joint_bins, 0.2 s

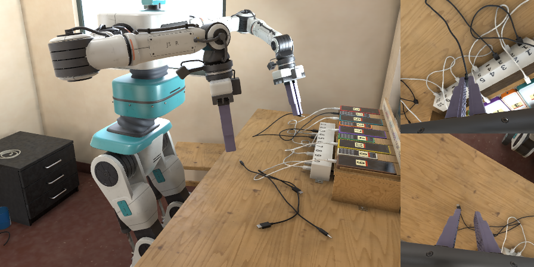R joints 100 69 -93 118 88 -87 28, 437 -312 213, 18 0 -98, -34 94 -6, 30. L joints 99 52 -107 105 82 -59 25, 539 215 147, 33 -17 -93, 49 87 2, 7. Torso joints 356. Base. Camera 663 -1071 557, -35 86 -37, 93 37 0

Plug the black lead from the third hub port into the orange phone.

128 128 128 128 128 128 128 60 125 111 128 92 124 122 171 0 128 128 128 128
